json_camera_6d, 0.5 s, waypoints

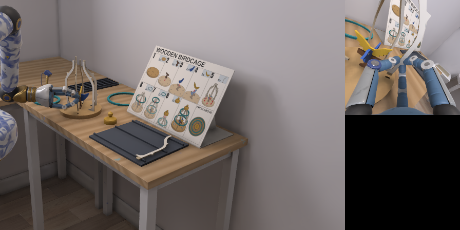R -378 -68 1646, 99 7 11, 8 35 -93, 6, tips 0 -14 145, 8 5 144, -8 4 146. Base. Camera 1478, 6 -92 -38
{"arm": {"position": [-0.378, -0.068, 1.646], "rotation": [0.105, -0.932, -0.346, 0.081, 0.355, -0.931], "gripper": 0.006, "thumb": [0.000, -0.014, 0.145], "index": [0.008, 0.005, 0.144], "middle": [-0.008, 0.004, 0.146]}, "base": [0.000, 0.000, 0.000]}

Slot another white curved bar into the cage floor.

{"arm": {"position": [-0.377, -0.061, 1.649], "rotation": [0.150, -0.931, -0.334, 0.061, 0.346, -0.936], "gripper": 0.028, "thumb": [0.000, 0.018, 0.122], "index": [-0.013, -0.016, 0.124], "middle": [0.017, -0.021, 0.121]}, "base": [0.000, 0.000, 0.000]}
